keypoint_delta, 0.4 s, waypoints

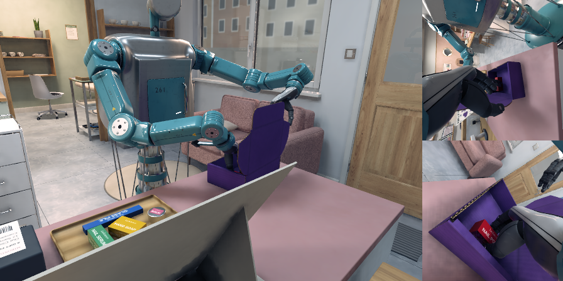R 103 394 828, 20 97 -17, 65 0 76, 29, tips 16 22 124, 21 66 126, 4 67 125. L 277 245 996, 9 82 -56, 99 -4 11, 36, tips 15 -21 124, 21 -73 125, 4 -73 125. Base. Camera 1223, 1 31 95, 100 -2 0

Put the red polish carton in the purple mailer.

R500500500496500496504500505t500496500i500503500m500502500 L500500500504500501495500500t500499500i500499500m500500500 B500500500
